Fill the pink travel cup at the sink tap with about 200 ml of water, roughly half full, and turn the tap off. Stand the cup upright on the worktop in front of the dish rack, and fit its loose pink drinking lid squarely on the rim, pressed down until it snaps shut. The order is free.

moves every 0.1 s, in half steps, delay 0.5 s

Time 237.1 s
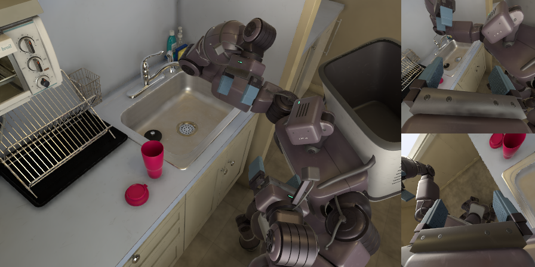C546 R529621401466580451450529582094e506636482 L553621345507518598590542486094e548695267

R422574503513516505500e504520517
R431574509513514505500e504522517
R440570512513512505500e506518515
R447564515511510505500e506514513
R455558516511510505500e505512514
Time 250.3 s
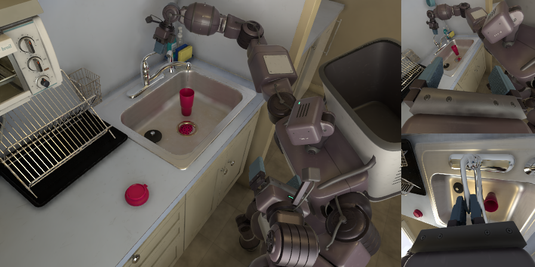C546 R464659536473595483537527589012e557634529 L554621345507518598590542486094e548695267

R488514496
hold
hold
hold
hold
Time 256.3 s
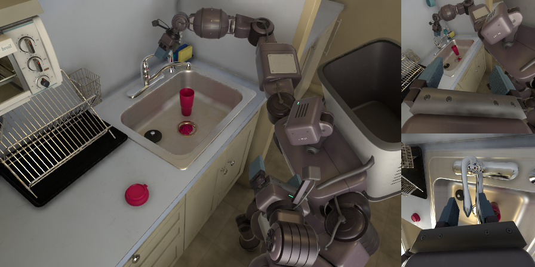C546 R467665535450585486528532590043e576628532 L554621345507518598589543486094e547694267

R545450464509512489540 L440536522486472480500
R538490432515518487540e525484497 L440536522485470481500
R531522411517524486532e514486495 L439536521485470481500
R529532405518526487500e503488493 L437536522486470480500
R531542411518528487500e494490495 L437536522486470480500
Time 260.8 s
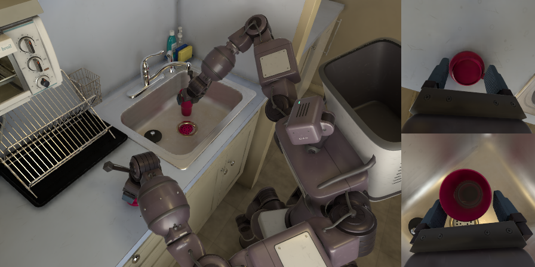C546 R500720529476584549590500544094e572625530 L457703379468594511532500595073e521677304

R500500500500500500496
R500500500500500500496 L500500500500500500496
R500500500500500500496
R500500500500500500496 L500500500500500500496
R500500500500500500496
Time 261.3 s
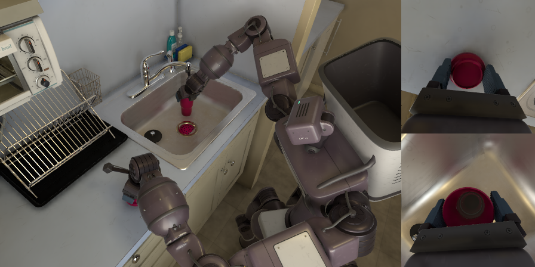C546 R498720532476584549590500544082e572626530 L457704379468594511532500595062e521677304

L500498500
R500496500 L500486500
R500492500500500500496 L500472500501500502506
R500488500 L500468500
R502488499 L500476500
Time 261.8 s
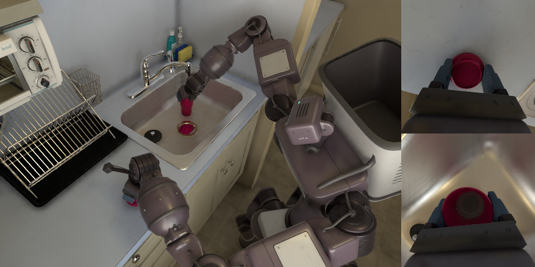C546 R498720532476584549590500544074e572626530 L457704379468594511532500595061e521677304

R499494498 L500488500
R499498498
hold
hold
R517498479 L487496477500502500500
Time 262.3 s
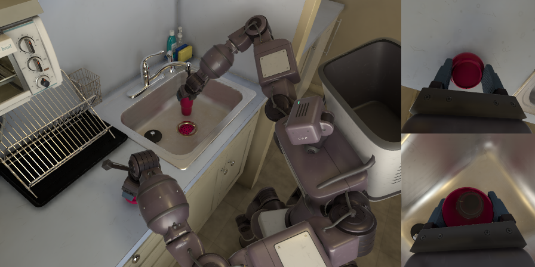C546 R498718532476584549590500544074e573625530 L457698379467594511532500595060e521674304

R532496458 L471494454500504500500
R541488440 L462492439500506500500
R544478430 L461490437500508500500
R536456426 L460490435500508500500
R524434422500498500500 L461492437500506500500
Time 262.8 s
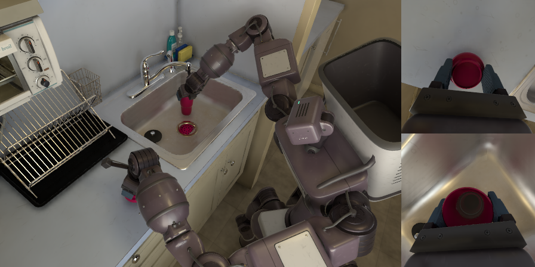C546 R498718531476584549590500544074e573624530 L457697378467594511532500595060e521674303

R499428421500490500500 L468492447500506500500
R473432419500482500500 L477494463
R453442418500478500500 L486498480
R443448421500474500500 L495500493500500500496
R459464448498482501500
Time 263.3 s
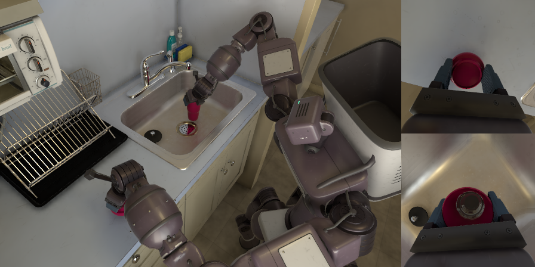C546 R509711514476584549590500544074e578619529 L446695362469594513538500593060e523671297

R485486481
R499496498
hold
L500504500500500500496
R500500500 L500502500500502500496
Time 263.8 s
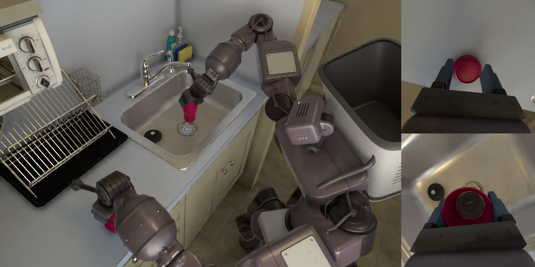C546 R500695493467584544580500560074e571625530 L442694355469594514540500592056e523670296

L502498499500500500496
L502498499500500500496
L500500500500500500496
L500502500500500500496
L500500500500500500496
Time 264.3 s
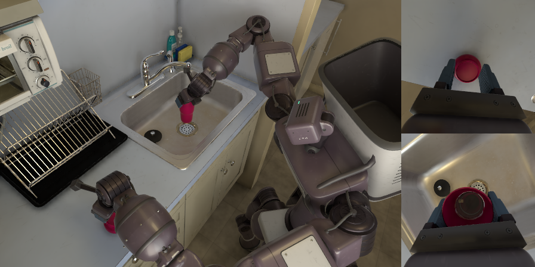C546 R499695492467584543579500561074e571625530 L442694355469594514540500592048e523670295

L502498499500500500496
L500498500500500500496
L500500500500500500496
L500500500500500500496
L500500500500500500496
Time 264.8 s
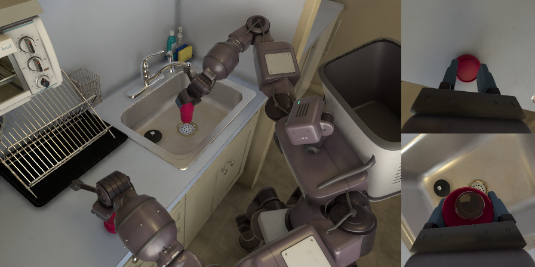C546 R499695492467584543580500561074e571625530 L442694355469594514540500592038e523670295

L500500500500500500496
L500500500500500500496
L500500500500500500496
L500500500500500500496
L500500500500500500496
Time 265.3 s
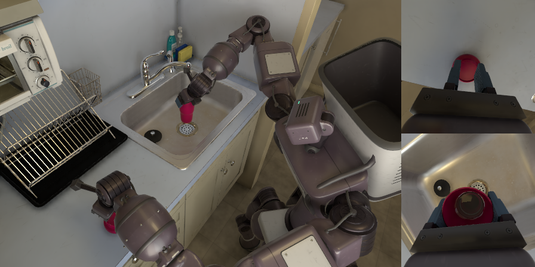C546 R499695492467584543580500561074e571625530 L442693355469594514540500592028e523670295

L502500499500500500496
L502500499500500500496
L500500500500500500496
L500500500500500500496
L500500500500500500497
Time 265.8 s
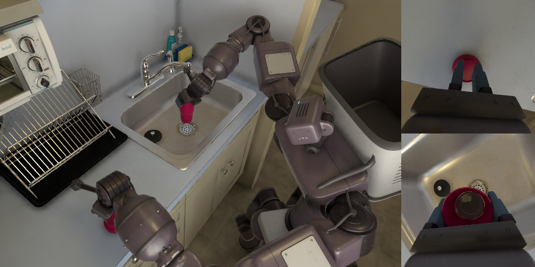C546 R499695492467584543580500561074e571625530 L442693355469594514540500592018e523670295

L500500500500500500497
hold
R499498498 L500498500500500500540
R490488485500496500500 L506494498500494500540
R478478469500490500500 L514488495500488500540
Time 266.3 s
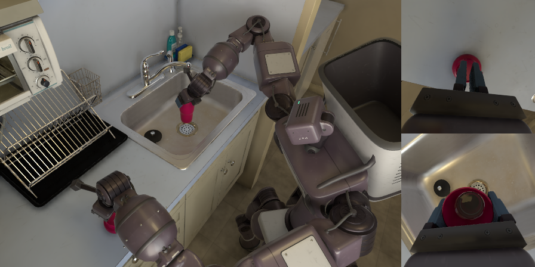C546 R499695492467584543580500561074e571625530 L442694355469594514540500592009e523670295

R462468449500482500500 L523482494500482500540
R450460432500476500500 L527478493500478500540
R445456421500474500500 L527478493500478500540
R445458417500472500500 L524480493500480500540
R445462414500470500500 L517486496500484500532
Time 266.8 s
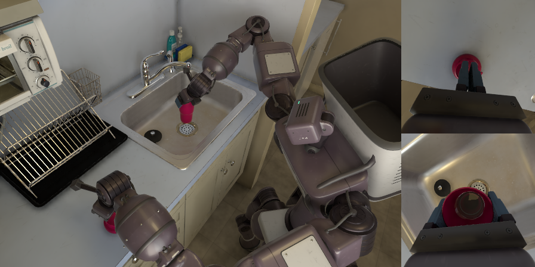C546 R497693490466584542578500562074e568627530 L443693355469594513537500593004e523670294

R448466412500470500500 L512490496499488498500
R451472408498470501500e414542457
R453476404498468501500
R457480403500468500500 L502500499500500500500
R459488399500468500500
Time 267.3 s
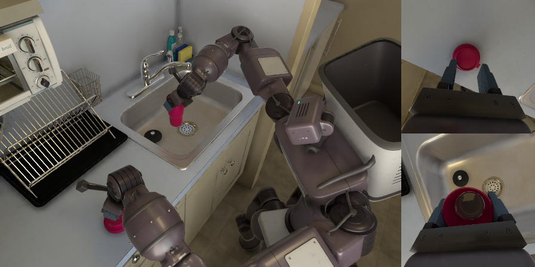C546 R484683470458584534562500579074e548641527 L450687353466594507519500598044e525668290

R461492398500466500500
R465494397499466503500 L500498500
R468496398499466503500
R467498396500466500500e446512433
R465498397499468498500
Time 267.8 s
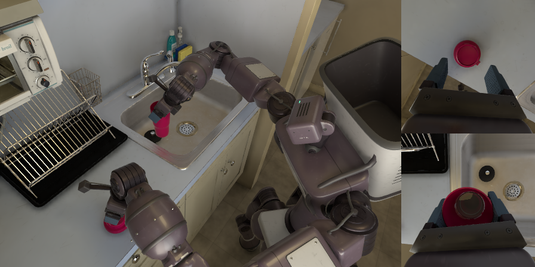C546 R471676445450584520536500593074e525652513 L451686353466594505515500599076e525667290

R467498399500468500500
R471498406498468501500
R475504415498472501500
R483522444500482500500
R492540474500492500500
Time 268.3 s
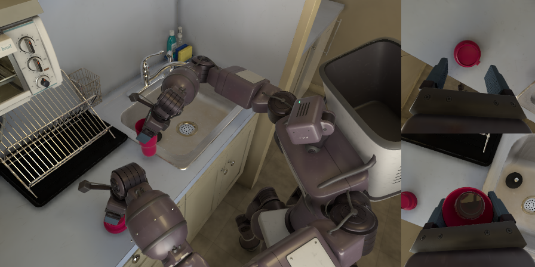C546 R462676417446584503505500600074e509658494 L451687353466594505515500599076e525668290

R497540495
R500526500 L501498502
R502512499
hold
R501502502
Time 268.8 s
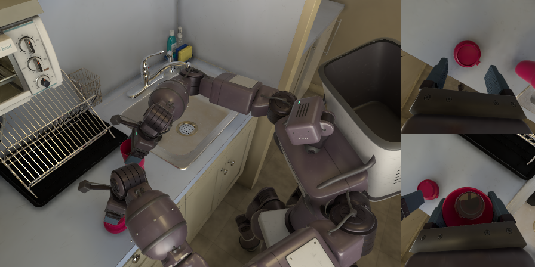C546 R455679395447584491482499598074e503662481 L451687353466594505515500599076e525668290

hold
L499502498
L491522501
R500502500502498499500 L483546504
L479558505
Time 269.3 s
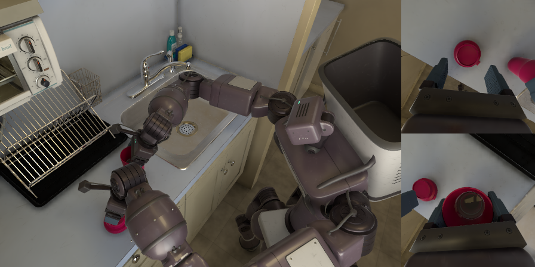C546 R455684395446584490482500598074e503664481 L451686353466594505515500599076e525668290

L478552503500500500496
L483544504
L487538502
L491524501499500503496
hold
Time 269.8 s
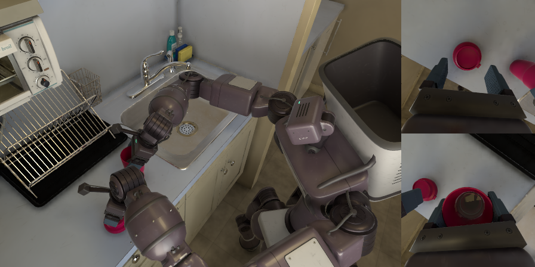C546 R455684395446584490481500598074e503664481 L449693353467594505515500599076e525671292

L501498502500500500496
L500498500
L500500500500500500496
hold
L500500500500500500496
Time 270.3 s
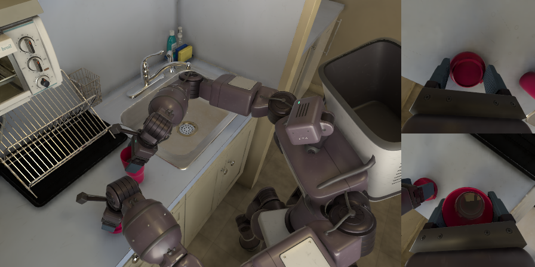C546 R455684395446584490481500598074e503664481 L445703354466594505516500599069e524675294

hold
L498500501500500500496
L500498500
L500488500
L499474498
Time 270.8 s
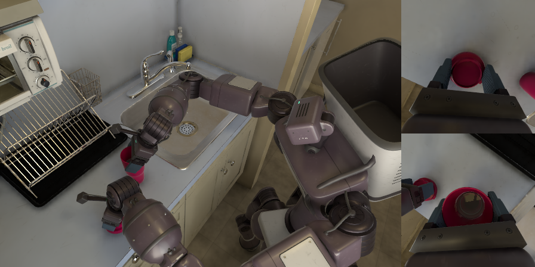C546 R455684395446584490481500598074e503664481 L445703354466594505516500599062e524675294

L498468501500500500506
L500474500
L500486500
hold
hold
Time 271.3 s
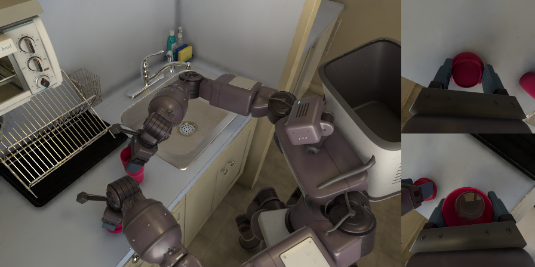C546 R455684395446584490481500598074e503664481 L445701354466594505516500599061e524674294

R498504501500500500520
hold
hold
hold
R500498500 L500498500
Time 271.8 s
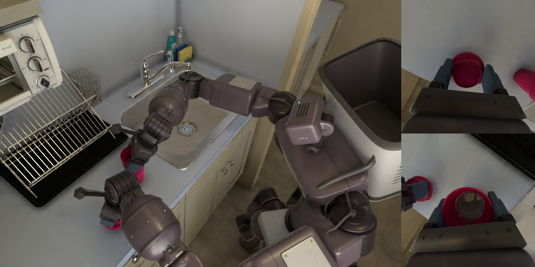C546 R455684395446584490481500598074e503664481 L445697354466594505515500599061e524672294

hold
R503498501
R511484502
R525460505 L500500500
R539436514 L502476510500504500500
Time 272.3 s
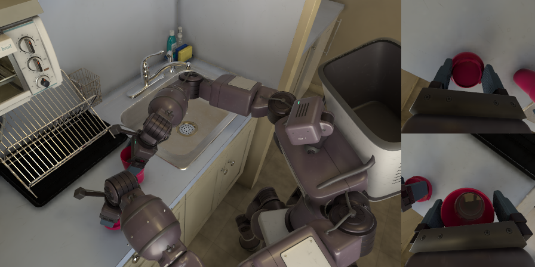C546 R455685395446584490481500598094e503664481 L445697354466594505516500599061e524672294

R545428527501500497500e512456524 L506446523500512500500
R535440554e524460545 L508422536500518500500
R517464581501500494500e538474569 L510408542500522500500
R505482599501500494500e549482578 L517404549500522500500
R503486603501500494500 L525408553500520500500
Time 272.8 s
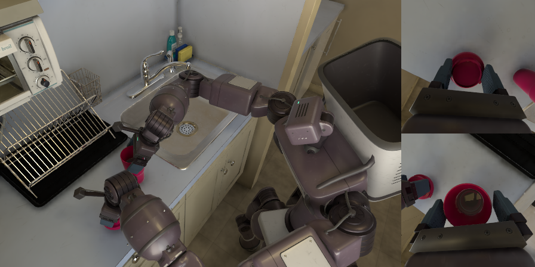C546 R459678396446584490481500598094e504660483 L445696354466594505516500599061e523671295

R503484603501500494500 L540424558500516500500
R502484601501500494500 L551444560502512499500
R501488597501500494500 L559466561502506499500
R501488589501500494500 L564478560500502500500
R500488570 L556486549
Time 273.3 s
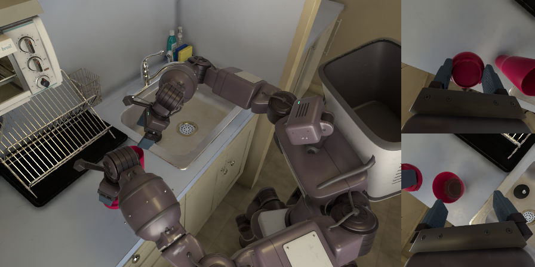C546 R465667415449585490481500598094e515653501 L448673365468594511533501594061e520658302

R500490549501502497500 L541492535
R500498524 L521498517
hold
R500500500 L501500502
hold
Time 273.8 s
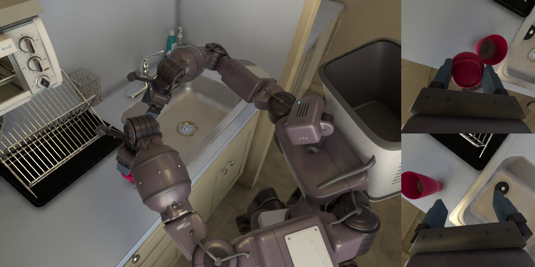C546 R465663441453588491481500598094e530647517 L463662381468594513540500592061e519653307

L498500501
L490502514504500509500
L483506531510500522500
L472512541513500530500
L465514541513500530500
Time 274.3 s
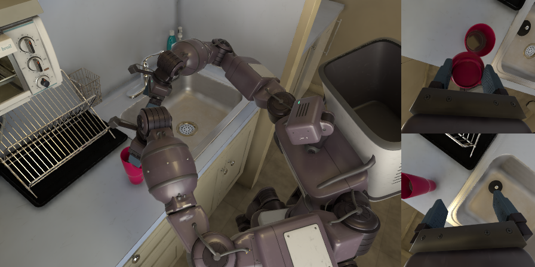C546 R465662445454588491482500598094e533646518 L467661385469594514540500592061e519653308

L465516534509500520500
L471516525
L475512517
L480506509
L486506505499500496500
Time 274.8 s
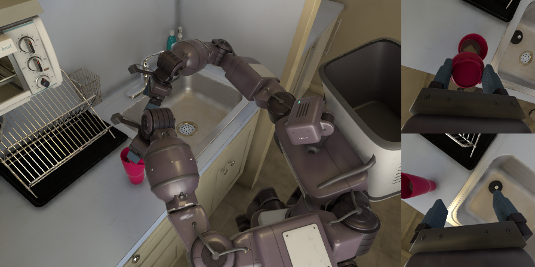C546 R465662445454588491482500598094e533647518 L463663391454587520540500592061e518657310

L491508504496500491500
L492510506494500485500
L493512505491500480506
L492514503490500478500
L495512503490500478500
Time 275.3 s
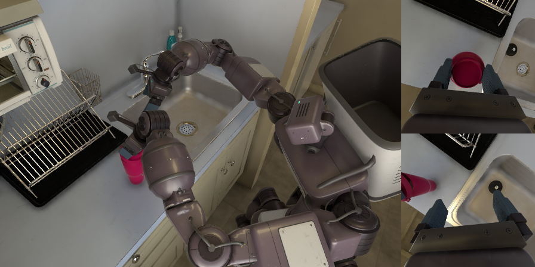C546 R465662445454588491482500598094e533646518 L456666397449583522540500592062e517658315

L497510502494500485500
hold
L499500498499500498500
hold
hold
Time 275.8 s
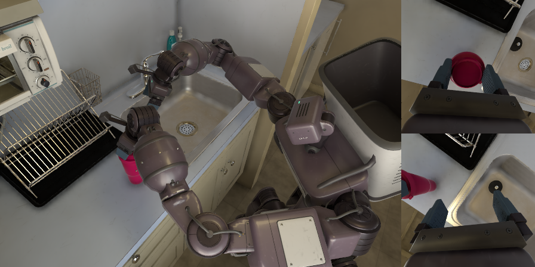C546 R465662445454588491482500598094e533647518 L454669398464592516540500592062e517655323

hold
L500500500
hold
hold
L502512499
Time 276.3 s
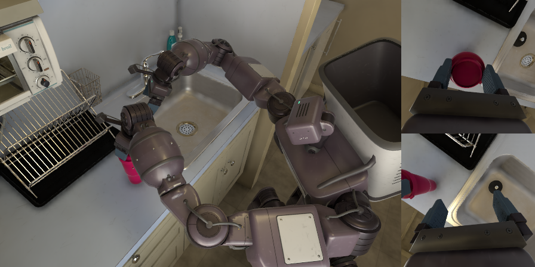C546 R465662445454588491482500598094e533647518 L453669398469594513540500592063e517654325

L503522498
L502528499
L498536501
L497538502
L497536502501500497506
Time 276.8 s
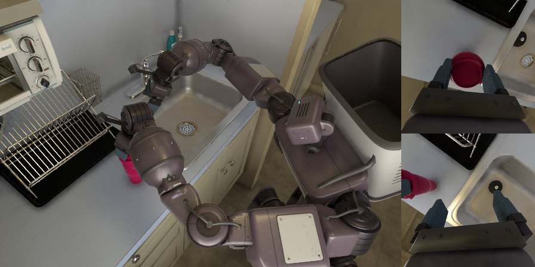C546 R465662445454588491482500598094e533646518 L453670398469594514540500592063e517655325

L497536502
hold
hold
hold
hold
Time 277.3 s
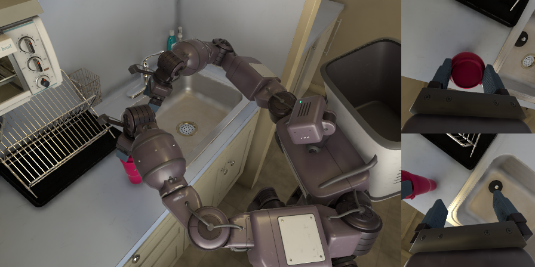C546 R466662445454588491482500598094e533647518 L454671397468594513540501592063e517655324

hold
L497516502
L497500502
L497490502502500499500
L498484501
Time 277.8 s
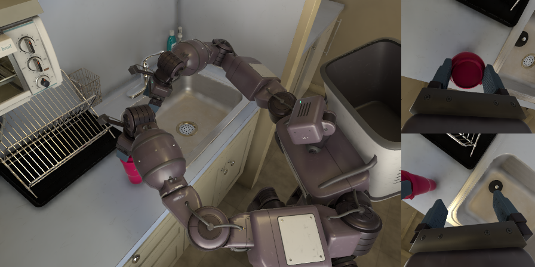C546 R466662445454588491482500598094e532647518 L454671397468594513540501592063e517655324

L503482501
hold
hold
L497504499
hold
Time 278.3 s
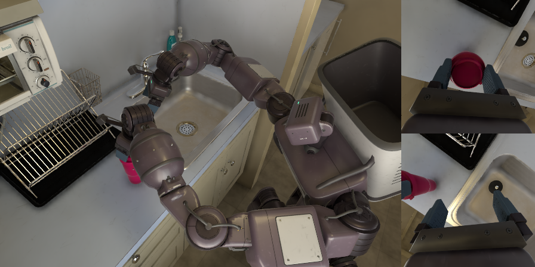C546 R465662445454588491482500598094e532647518 L453670397469594513540500592063e516655324

hold
hold
hold
L497506499
L497506499
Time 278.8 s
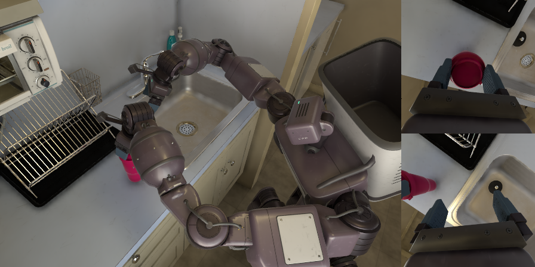C546 R465662445454588491482500598094e533646518 L454668397468594514540500592063e517654324

hold
hold
L500502500
hold
hold
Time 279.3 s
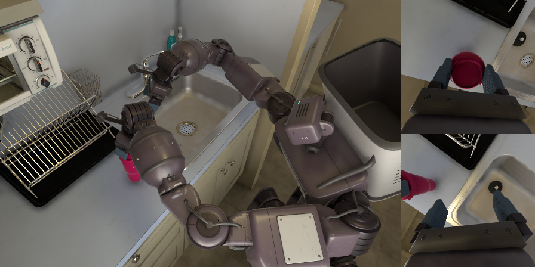C546 R465662445454588491482500598094e533646518 L454669397468594514540500592063e517654324

L502508499
L500516500
L500516500
L500510500500500500522
hold
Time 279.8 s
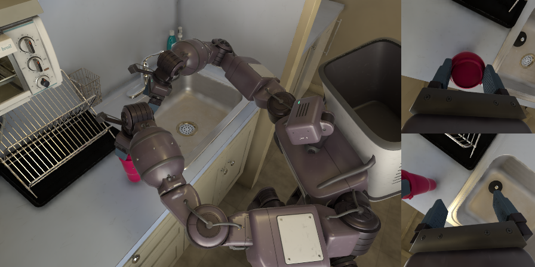C546 R465662445454588491482500598094e533646518 L453669397468594514540500592063e517654324

hold
hold
hold
hold
L500504500
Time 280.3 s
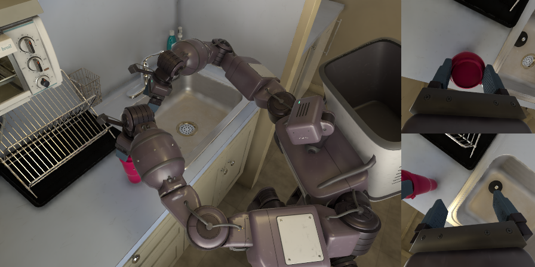C546 R465662445454588491482500598094e533646518 L454671398468594513540501592063e517655324

L508480497e499498496
L519450489e500484490
L533424474
L546416458
L553430439
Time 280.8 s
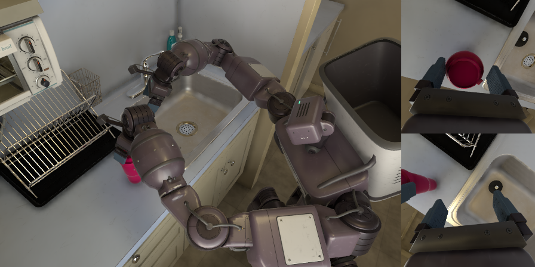C546 R465662445454588491482500598094e532647518 L454671397468594513540501592085e517655324

L555446428e516464418
L555456425e525452410
L556456430e530450416
L546466446e524468440
L527482465
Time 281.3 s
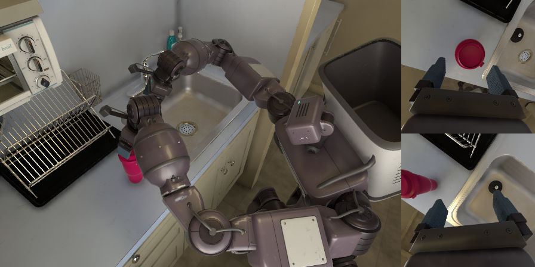C546 R466661445454588491482500598094e533646518 L462655391468594514540500592085e518648315

L509496482
hold
hold
hold
hold
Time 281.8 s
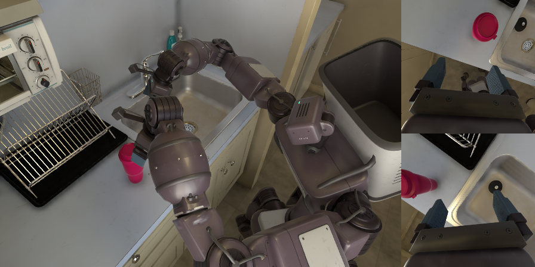C546 R466661445454588491482500598094e532647518 L476644374468594514540500592085e524639296

hold
L500498500
Re504494502 L501494502
hold
hold
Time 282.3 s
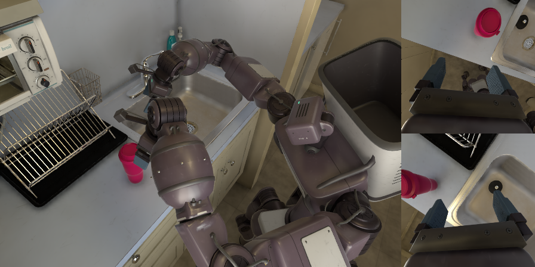C546 R465662445454588491482500598094e532647518 L477643372469594514540500592085e524639295

hold
hold
hold
hold
hold
